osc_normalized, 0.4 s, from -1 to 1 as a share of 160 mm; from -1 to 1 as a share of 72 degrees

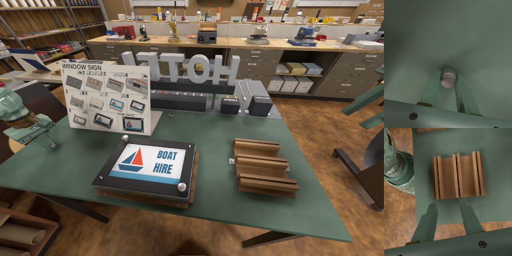R 400 -364 275, 1 44 -90, 100 0 0, 35. L 521 597 23, -1 1 -100, -93 38 1, 24. Base. Head 0 44. Camera 181 1 450, 72 0 -70, 0 -100 0

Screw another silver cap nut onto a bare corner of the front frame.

[0.000, 0.000, 0.000, 0.000, 0.000, 0.000, 0.35, -0.041, -0.115, 0.433, 0.001, -0.002, 0.090, 1.00, 0.000, 0.000, 0.000, 0.000, 0.000]
